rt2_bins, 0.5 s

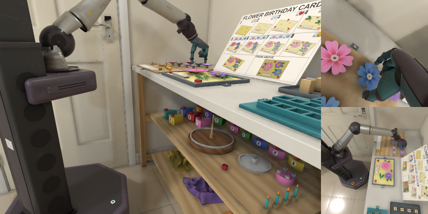R 693 -317 820, 1 0 -100, 78 -62 1, 48, tips 15 4 125, 15 89 126, 6 43 74, -10 40 66, -22 39 60. Base. Camera -352 -697 901, 81 50 -31, 52 -85 0

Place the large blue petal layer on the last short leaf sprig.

0 128 128 123 128 128 128 141 128 132 128 128 125 128 128 128 128 128 128 128 128 128 128 128 128 128
